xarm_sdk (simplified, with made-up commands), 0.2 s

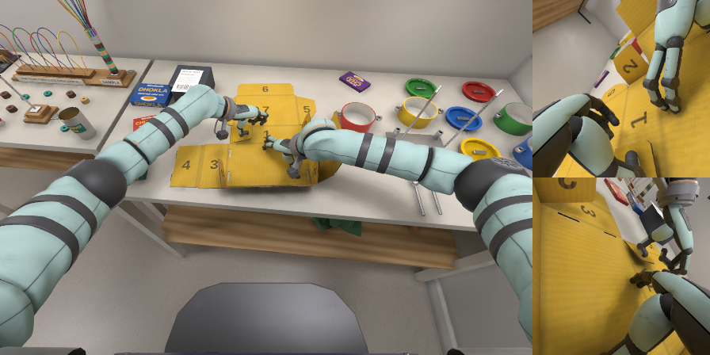R 512 -42 -2, 0 1 -100, 76 65 1, 81, tips 13 -29 91, 17 107 92, 3 110 90. L 621 36 23, 10 -18 -98, -49 84 -21, 26, tips 14 -13 90, 13 -65 91, 5 -37 63. Base. Head 0 52. Camera 119 0 550, 53 0 -85, 0 -100 0
right.set_servo_cartesian([512.1, -41.8, -1.6, 179.6, 0.0, 130.8])
right.set_gripper_position(850)
right.move_thumb(12.7, -28.7, 90.8)
right.move_index(17.3, 107.0, 92.0)
right.move_middle(3.1, 110.4, 90.0)
left.set_servo_cartesian([621.5, 35.6, 22.6, -167.9, -0.3, -149.8])
left.set_gripper_position(274)
left.move_thumb(14.3, -12.5, 90.5)
left.move_index(13.2, -65.2, 91.5)
left.move_middle(5.0, -36.9, 62.6)
base.move(0.0, 0.0, 0.0)
head.move(0.1, 51.9)

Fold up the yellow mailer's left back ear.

right.set_servo_cartesian([511.7, -43.9, -13.7, 180.8, -0.1, 130.9])
right.move_thumb(12.7, -14.7, 99.8)
right.move_index(17.5, 97.6, 96.9)
right.move_middle(3.5, 104.3, 93.7)
left.set_servo_cartesian([623.2, 41.5, 32.6, -165.2, -0.1, -149.8])
left.move_thumb(13.5, -12.1, 90.5)
left.move_index(13.2, -66.1, 91.7)
left.move_middle(5.0, -36.9, 61.9)
base.move(0.0, 0.1, 0.0)
